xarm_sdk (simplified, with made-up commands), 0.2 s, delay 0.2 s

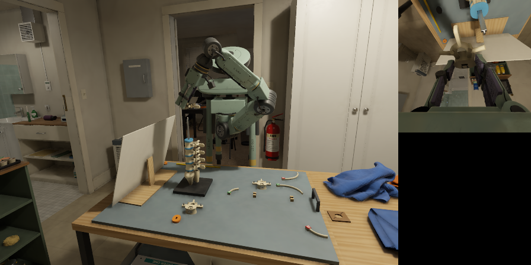R 622 -119 1249, -9 -53 -84, 98 -17 0, 43. Base. Camera 1546 216 1355, -93 -28 -24, -28 96 -4
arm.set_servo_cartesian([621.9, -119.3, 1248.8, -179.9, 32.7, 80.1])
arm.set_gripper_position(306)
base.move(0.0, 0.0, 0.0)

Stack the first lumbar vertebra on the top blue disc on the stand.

arm.set_servo_cartesian([621.8, -119.1, 1249.1, -180.0, 32.7, 80.1])
arm.set_gripper_position(249)
base.move(29.1, 26.8, 0.0)
